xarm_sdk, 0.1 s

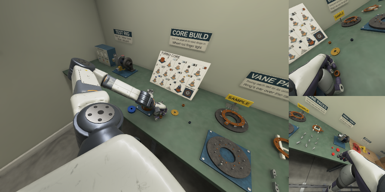R 343 -523 1175, 0 0 -100, 100 0 0, 96, tips 15 -12 123, 21 106 124, 4 106 125, -13 107 122, -28 104 102. L 398 327 867, 0 -24 -97, -100 -1 0, 18, tips 17 -24 106, 17 -70 107, 6 -44 74, -10 -40 66, -21 -39 60. Base. Head 57 43. Camera 95 69 1426, 40 61 -69, 84 -54 0
right.set_servo_cartesian([342.7, -522.7, 1175.5, -180.0, 0.0, 90.0])
right.set_gripper_position(850)
right.move_thumb(14.9, -12.0, 123.1)
right.move_index(21.1, 105.6, 124.2)
right.move_middle(3.9, 106.3, 125.3)
right.move_ring(-12.6, 106.7, 121.6)
right.move_little(-28.1, 104.4, 102.2)
left.set_servo_cartesian([397.5, 326.5, 866.9, -179.8, -13.9, -89.7])
left.set_gripper_position(155)
left.move_thumb(16.8, -24.2, 106.2)
left.move_index(17.1, -69.8, 107.3)
left.move_middle(6.0, -43.5, 73.9)
left.move_ring(-9.6, -40.4, 66.3)
left.move_little(-20.9, -38.8, 59.7)
base.move(0.0, 0.0, 0.0)
head.move(57.0, 43.3)

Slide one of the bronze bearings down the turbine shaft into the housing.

right.set_servo_cartesian([342.5, -522.8, 1175.5, -180.0, 0.0, 90.0])
left.set_servo_cartesian([397.8, 326.5, 865.1, -179.8, -13.9, -89.7])
left.set_gripper_position(156)
left.move_thumb(16.8, -24.4, 106.4)
left.move_index(17.0, -70.0, 107.4)
left.move_middle(6.5, -43.5, 74.1)
left.move_ring(-9.6, -40.0, 66.2)
left.move_little(-20.6, -38.8, 59.8)
base.move(0.0, -0.1, 0.0)
head.move(56.9, 43.3)
